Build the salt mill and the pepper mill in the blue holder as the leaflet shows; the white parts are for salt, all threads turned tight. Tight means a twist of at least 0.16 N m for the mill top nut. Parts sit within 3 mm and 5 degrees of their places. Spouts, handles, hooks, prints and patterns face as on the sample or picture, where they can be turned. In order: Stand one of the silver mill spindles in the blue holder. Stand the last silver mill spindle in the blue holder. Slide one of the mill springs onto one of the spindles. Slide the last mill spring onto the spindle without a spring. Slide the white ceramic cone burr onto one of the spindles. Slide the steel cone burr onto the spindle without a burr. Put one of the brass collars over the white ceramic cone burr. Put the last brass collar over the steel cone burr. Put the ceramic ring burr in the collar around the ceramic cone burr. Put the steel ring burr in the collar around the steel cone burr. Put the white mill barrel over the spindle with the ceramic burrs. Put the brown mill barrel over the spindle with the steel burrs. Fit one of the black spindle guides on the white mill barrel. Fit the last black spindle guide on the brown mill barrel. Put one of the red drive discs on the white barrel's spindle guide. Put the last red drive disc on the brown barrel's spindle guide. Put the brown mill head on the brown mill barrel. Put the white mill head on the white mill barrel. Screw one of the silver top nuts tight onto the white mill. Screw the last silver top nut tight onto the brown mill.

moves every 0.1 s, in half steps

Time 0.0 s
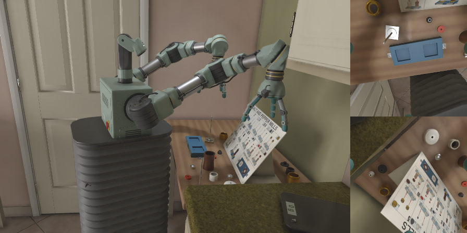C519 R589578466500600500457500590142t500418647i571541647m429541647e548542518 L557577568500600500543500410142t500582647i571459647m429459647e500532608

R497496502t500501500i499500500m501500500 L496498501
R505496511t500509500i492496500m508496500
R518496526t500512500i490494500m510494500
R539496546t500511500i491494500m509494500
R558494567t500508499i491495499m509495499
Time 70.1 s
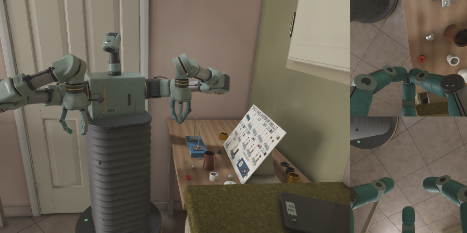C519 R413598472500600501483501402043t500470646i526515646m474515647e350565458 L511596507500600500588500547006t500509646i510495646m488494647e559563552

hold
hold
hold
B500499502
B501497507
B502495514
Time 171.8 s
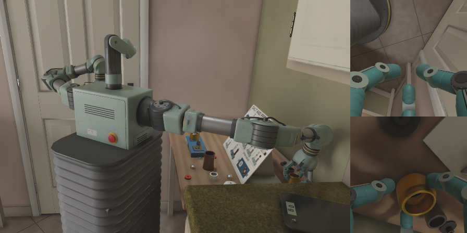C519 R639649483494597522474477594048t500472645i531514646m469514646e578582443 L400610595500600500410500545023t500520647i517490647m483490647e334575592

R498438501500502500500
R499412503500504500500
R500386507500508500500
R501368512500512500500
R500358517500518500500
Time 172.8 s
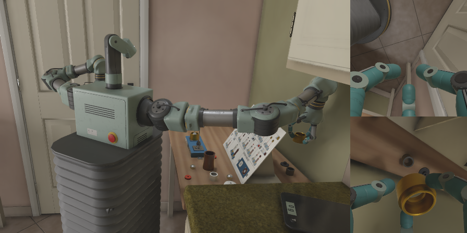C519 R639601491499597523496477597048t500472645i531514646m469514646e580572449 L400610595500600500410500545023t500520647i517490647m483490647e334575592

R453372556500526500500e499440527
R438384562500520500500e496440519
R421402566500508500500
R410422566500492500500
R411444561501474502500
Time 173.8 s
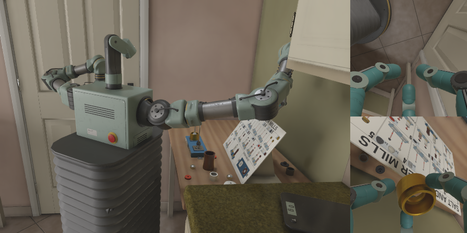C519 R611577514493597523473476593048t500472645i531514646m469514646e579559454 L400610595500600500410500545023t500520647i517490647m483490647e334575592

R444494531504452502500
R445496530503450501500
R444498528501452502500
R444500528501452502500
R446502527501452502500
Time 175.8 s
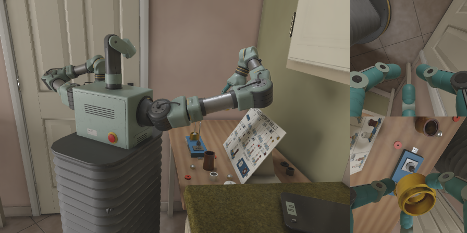C519 R567585537470595497405470493048t500472645i531514646m469514646e581554472 L400610595500600500410500545023t500520647i517490647m483490647e334575592

R441520528502452503500
R441520528499454503500
R440522529499454503500
R440524529499452503500
R438528530499452503500
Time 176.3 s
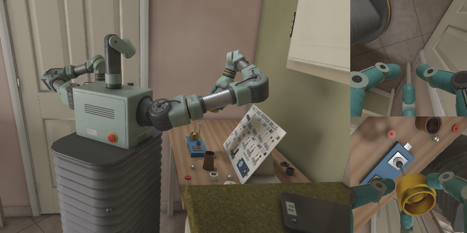C519 R555590543471595487413468462048t500472645i531514646m469514646e580552482 L400610595500600500410500545023t500520647i517490647m483490647e334575592

R437532528499452503500
R435536530499452503500
R437544528499454503500
R444550524499462503500
R456550518499470503500
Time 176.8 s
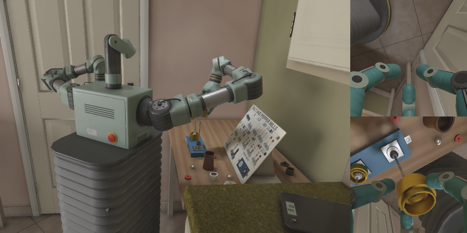C519 R543599549475594477430466437048t500472645i531514646m469514646e579553495 L400610595500600500410500545023t500520647i517490647m483490647e334575592

R472536509501482502500
hold
hold
R499500498
hold
hold
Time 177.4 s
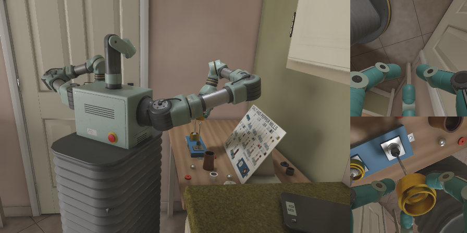C519 R541602550476594476434466433048t500472645i531514646m469514646e579555498 L400610595500600500410500545023t500520647i517490647m483490647e334575592

hold
hold
R502498496
hold
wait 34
R497518499
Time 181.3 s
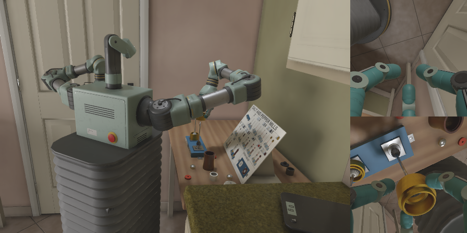C519 R541603550476594476434466433048t500472645i531514646m469514646e579555498 L400610595500600500410500545023t500520647i517490647m483490647e334575592

R497540499499500498500
R497566499
R499580498
R499588498
R499592496
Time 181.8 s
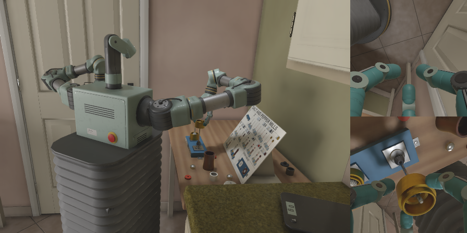C519 R541615550477594476434466433048t500472645i531514646m469514646e580562499 L400610595500600500410500545023t500520647i517490647m483490647e334575592

R501592497
R499590496
R499576498
R499558498
R499534498
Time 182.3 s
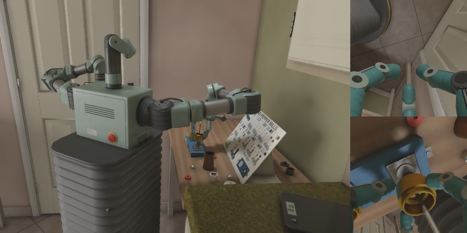C519 R541633550477594476434466433048t500472645i531514646m469514646e582571499 L400610595500600500410500545023t500520647i517490647m483490647e334575592

hold
hold
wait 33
R501498497
R501502497501500502500
R502506496
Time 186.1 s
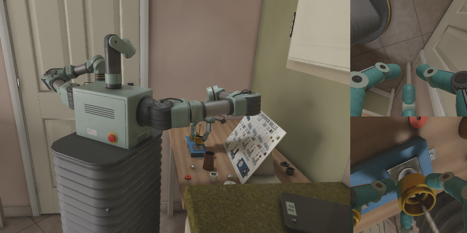C519 R541635550477594476434466433048t500472645i531514646m469514646e582573499 L400610595500600500410500545023t500520647i517490647m483490647e334575592

R502510496
R501510497
R501510497
R500510500
R499510498
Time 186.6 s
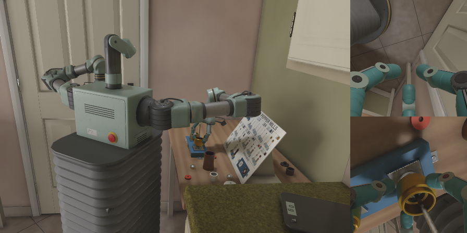C519 R541637550476594476434466433048t500472645i531514646m469514646e582574499 L400610595500600500410500545023t500520647i517490647m483490647e334575592

R499512498
R499512498
R501512497
R501510497
R501510497
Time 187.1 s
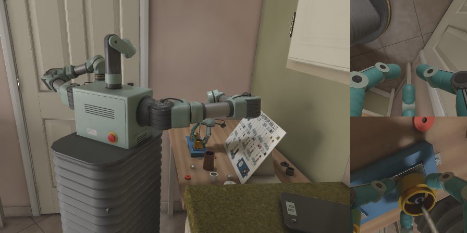C519 R541640550476594476434466433048t500472645i531514646m469514646e582576499 L400610595500600500410500545023t500520647i517490647m483490647e334575592

R499510498
R499512498
R499512498
R499510498
hold
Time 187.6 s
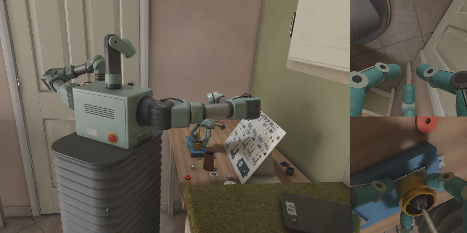C519 R541643550476594476434466433048t500472645i531514646m470514646e582577499 L400610595500600500410500545023t500520647i517490647m483490647e334575592

hold
R501498497
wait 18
Rt500497501i494500499m506500499
Rt500492501i499503500m500503500
Rt500488502i504506501m495506501
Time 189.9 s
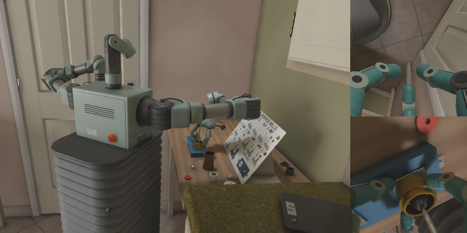C519 R541643550476594476434466433051t500469645i532515646m469515646e582577499 L400610595500600500410500545023t500520647i517490647m483490647e334575592

Rt500489501m495506500
R499498498i504505500m495505500
Ri502502500m498502500
Rt500496501
R500496500
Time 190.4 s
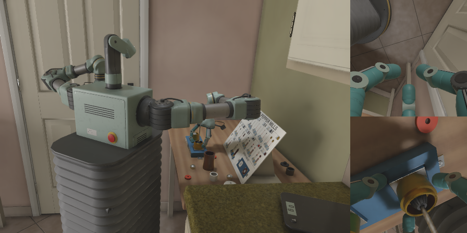C519 R541643550476594476434466433066t500460646i536521647m464521647e582577499 L400610595500600500410500545023t500520647i517490647m483490647e334575592

R500476500t500496501
R499450498
R499412498t500499500
R501384497t500501500
R501366497
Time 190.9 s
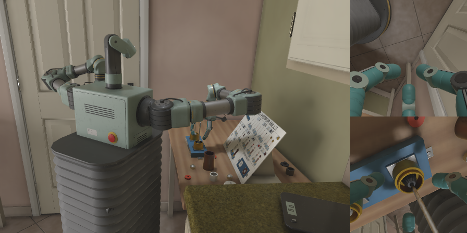C519 R542629550476594476434466433068t500457647i536521647m464521647e582571499 L400610595500600500410500545023t500520647i517490647m483490647e334575592

R498360497
R499368498
R498382497
R501410487
R504438471
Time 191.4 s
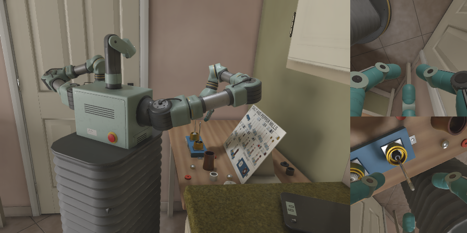C519 R542605549476594476434466433067t500458647i536521647m464521647e580558498 L400610595500600500410500545023t500520647i517490647m483490647e334575592

R510470437
R517496404
R523516380
R525530369
R524542368
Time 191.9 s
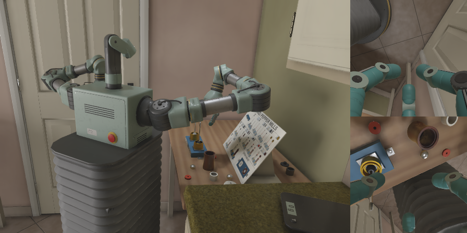C519 R546606529476594477434467433067t500458647i536521647m464521647e583561480 L400610595500600500410500545023t500520647i517490647m483490647e334575592

R522550369
R521558372
R521564374499500498500
R519572378
R518578384501500497500
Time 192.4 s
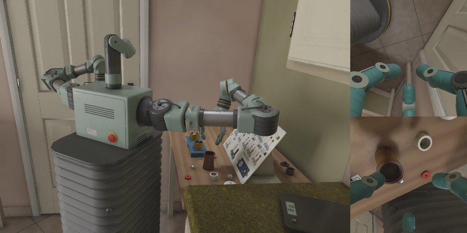C519 R550619504476594477434467433067t500458647i536521647m464521647e581574453 L400610595500600500410500545023t500520647i517490647m483490647e334575592

R517588397
R514596411
R510594433
R506584455e473532453
R501556477e486522476
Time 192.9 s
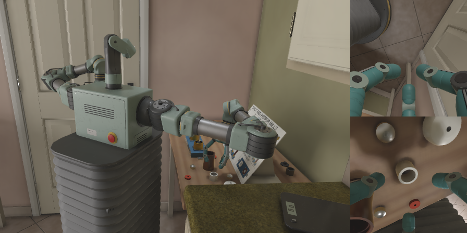C519 R553638488477594477433467433067t500458647i536521647m464521647e574585433 L400610595500600500410500545023t500520647i517490647m483490647e334575592

R500530490
hold
R499500498
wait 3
Rt500504500i497498500m503498500
Rt500506500i496497500m504497500
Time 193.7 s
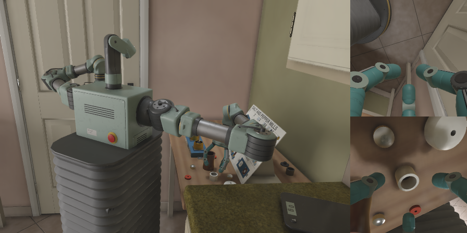C519 R553640488477595477433467433066t500459647i535521647m464521647e573587432 L400610595500600500410500545023t500520647i517490647m483490647e334575592

Ri496497500m504497500
Rt500505500i496497500m504497500
Rt500503499i498499499m502499499
Rt500507498i493496498m507496498
R499500498t500502500i498499500m502499500
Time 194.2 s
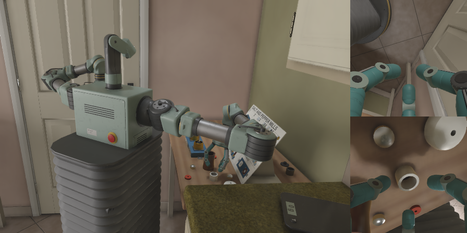C519 R553640488477595477433467433052t500467646i530517646m470517646e573587432 L400610595500600500410500545023t500520647i517490647m483490647e334575592

R499508498t500504499i495497499m505498499
R500520500t500498501i501501501m499501501
R500532500
R500536500
R499536498
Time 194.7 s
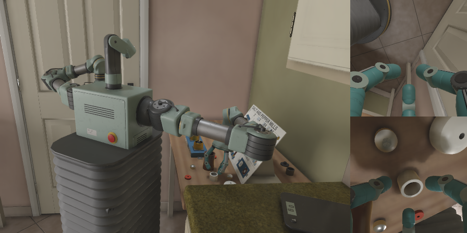C519 R553645488477594477433467433049t500467647i528516646m472516646e573587432 L400610595500600500410500545023t500520647i517490647m483490647e334575592

R499532498
R499522498
R499512498
hold
hold
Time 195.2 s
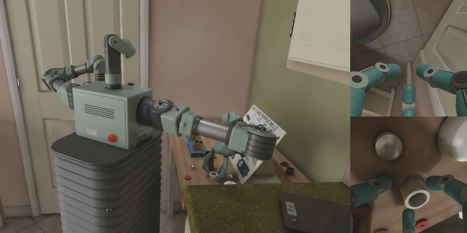C519 R553650488477595477433467433050t500467647i528516646m471517646e573587432 L400610595500600500410500545023t500520647i517490647m483490647e334575592

hold
Rt500504500i498499500m502499500
Rt500511500i490494500m510494500
Rt500503499i497498499m503498499
Rt500502500i499499500m501499500
Rt500501500i498500500m502500500
